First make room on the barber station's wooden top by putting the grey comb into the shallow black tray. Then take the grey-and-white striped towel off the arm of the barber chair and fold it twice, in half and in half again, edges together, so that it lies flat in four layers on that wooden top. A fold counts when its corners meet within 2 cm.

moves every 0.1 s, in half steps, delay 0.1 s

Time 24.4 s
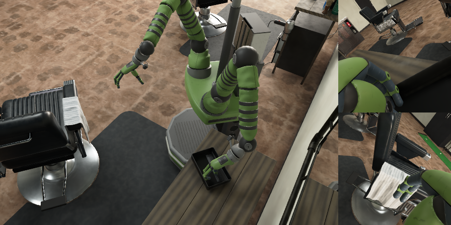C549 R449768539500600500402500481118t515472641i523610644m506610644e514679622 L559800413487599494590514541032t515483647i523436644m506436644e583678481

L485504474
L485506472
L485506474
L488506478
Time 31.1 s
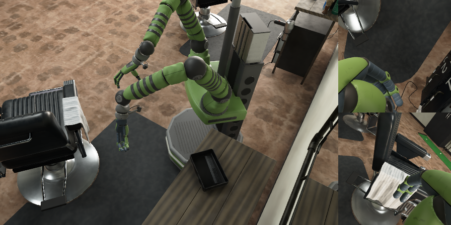C549 R449768539500600500402500481118t515472641i523610644m506610644e514678622 L449783442521545413552420472032t515483647i523436644m506435644e529693478

L452518573518482531500e499520470
L455510571518480531500e501520469
L459504568520480533500e505518469
L458496564520478533500e507518470
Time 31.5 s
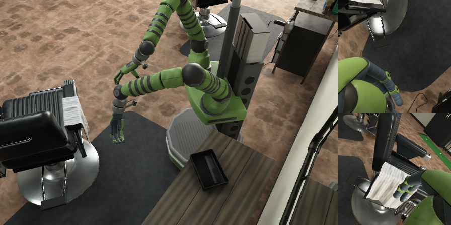C549 R449768539500600500402500481118t515472641i523610644m506610644e514678622 L443786454522555419567432471032t515483647i523436644m506435644e528697473

L462490559522478533500e509518470
L463484555522478533500e509518470
L464476551524478534500e513516469
L467470546524478534500e513516469
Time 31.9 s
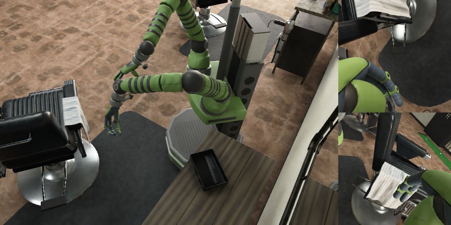C549 R449768539500600500402500481118t515472641i523610644m506610644e514678622 L435784467519570431584453475032t515483647i523436644m506435644e529702465

L468464540524476532500e515516469
L472460535526476532500e515516471
L473456531526476532500e518514473
L476450526526476532500e520512474
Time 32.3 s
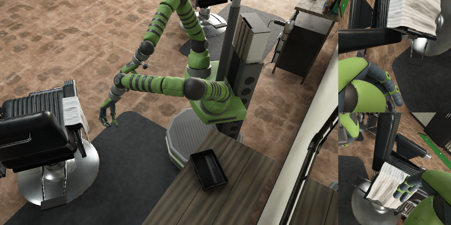C549 R449768539500600500402500481118t515472641i523610644m506610644e514678622 L430779474513581443594471481032t515483647i523436644m506435644e530706461

L479448520526478530500e520512474
L480446514525478528500e520512476
L483444509525478528500e523510478
L485442507525478526500e523508480
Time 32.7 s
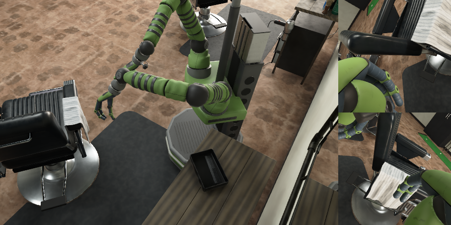C549 R449768539500600500402500481118t515472641i523610644m506610644e514678622 L426770479504591458599491491032t515483647i523436644m506435644e533709455

L489442504523480526500e523508480
L490442500523480524500e521506482
L493444495520482523500e521506482
L495446493520482523500e522504484
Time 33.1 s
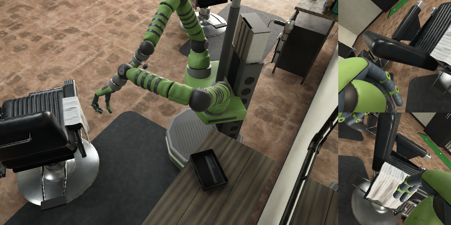C549 R449768539500600500402500481118t515472641i523610644m506610644e514678622 L423758481492596472599510506032t515483647i523436644m506435644e537713450

L496450490520484521500e522504486
L496452490518486519500e520502488
L498456490517488517500e519502491
L498460490515488516500e517500491
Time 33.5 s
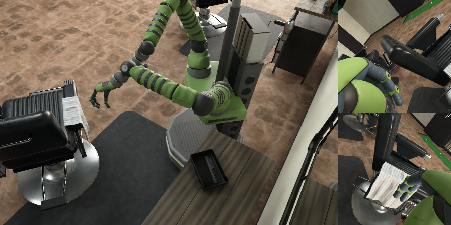C549 R449768539500600500402500481118t515472641i523610644m506610644e514678622 L423750481484597481597519515032t515483647i523436644m506435644e539715447

L500464490513490514500e515498493
L500468490510490512500e513498496
L500474490510492510500e512496498
L501480492509494507500e510496498
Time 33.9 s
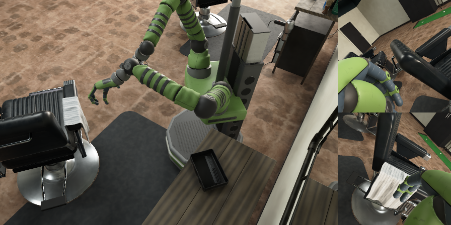C549 R449768539500600500402500481118t515472641i523610644m506610644e514678622 L422742480476596488594526523032t515483647i523436644m506435644e542716445

L501486492507496505500e508494501
L499492494505496503500e507492503
hold
L497500496
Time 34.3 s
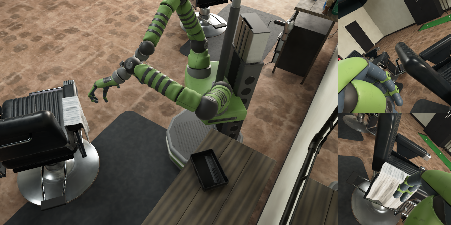C549 R449768539500600500402500481118t515472641i523610644m506610644e514678622 L423739479473596491592529528032t515483647i523436644m506435644e543717444

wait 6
L497502496
hold
hold
hold
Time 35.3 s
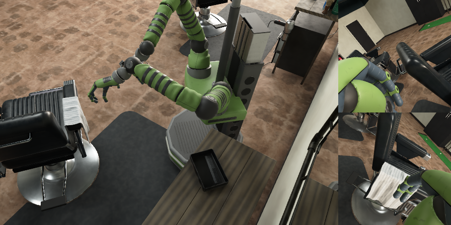C549 R449768539500600500402500481118t515472641i523610644m506610644e514678622 L422738479472596491591529528032t515483647i523436644m506435644e543717444

R470512505500500502500t500502501i500498500m500498500 L477526510t500503500i500497500m500498500
R439522513499498504500t500507502i500492500m500492500 L453552522t500504500i500496500m500496500
R406534522499498506500t500511502i500488500m500488500 L429580537e434526516
R389538525497496509500t500510502i500488500m500488500 L418592543e420536520
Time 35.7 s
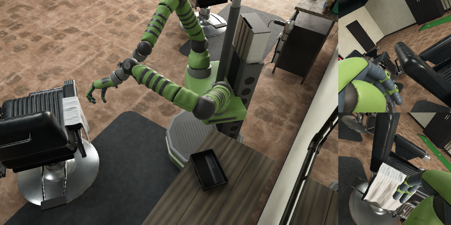C549 R443770540498600499402498480112t515477643i523605644m506605644e513679622 L418743482473596491591529528038t515485647i523433644m506433644e540718445

R379540527498496511500t500508503i500488500m500488500 L413598548e415544525
R377542529496496511500t500510500i500488500m500488500 L413600548e414546531
R377542529496496511500t500508499i500488500m500488500 L411602548e413548537
R376542532498496513500i500488500m500488500 L411602548e414550541
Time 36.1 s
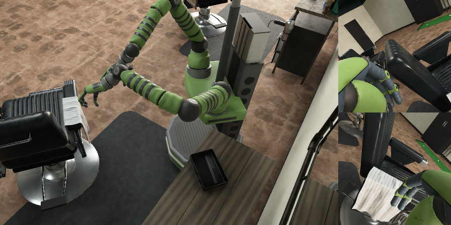C549 R423776545493600498403493478083t515490645i523588644m506589644e505684621 L404759490473596492592529528040t515486647i523432644m506432644e525726449

R375542530498496513500t500505500i500488500m500488500 L411602548e416554545
R375542530498496513500i500488500m500488500 L411602548500500502500e418556551
R375542530496496511500t500509500i500490500m500489500 L411602548e421558556
R375542530496496511500t500507501i500495500m500495500 L411602550e424560562
